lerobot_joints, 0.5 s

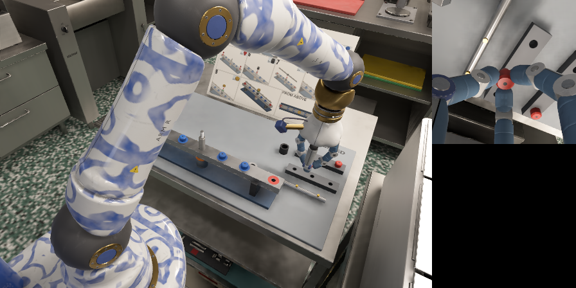R joints 22 28 -8 94 4 57 -31, 491 -229 85, 1 -1 -100, 100 0 1, 13, tips 0 -14 146, 14 8 146, -12 7 146. Torso joints 518. Base. Camera -49 -270 598, 64 36 -68, 51 -86 3
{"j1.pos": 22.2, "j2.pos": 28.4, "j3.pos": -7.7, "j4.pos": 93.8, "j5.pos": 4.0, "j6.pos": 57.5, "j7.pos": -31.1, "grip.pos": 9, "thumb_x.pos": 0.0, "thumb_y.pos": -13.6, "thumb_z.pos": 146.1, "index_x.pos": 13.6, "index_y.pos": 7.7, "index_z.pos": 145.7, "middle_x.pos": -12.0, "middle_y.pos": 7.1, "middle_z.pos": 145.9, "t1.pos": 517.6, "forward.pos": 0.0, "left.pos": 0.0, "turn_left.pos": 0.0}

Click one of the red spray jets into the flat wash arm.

{"j1.pos": 19.4, "j2.pos": 10.3, "j3.pos": -8.2, "j4.pos": 111.4, "j5.pos": 1.4, "j6.pos": 58.1, "j7.pos": -28.2, "grip.pos": 0, "thumb_x.pos": 0.0, "thumb_y.pos": -5.7, "thumb_z.pos": 142.1, "index_x.pos": 4.0, "index_y.pos": 2.0, "index_z.pos": 140.4, "middle_x.pos": -2.2, "middle_y.pos": 1.2, "middle_z.pos": 140.2, "t1.pos": 517.5, "forward.pos": 0.0, "left.pos": -0.1, "turn_left.pos": 0.0}
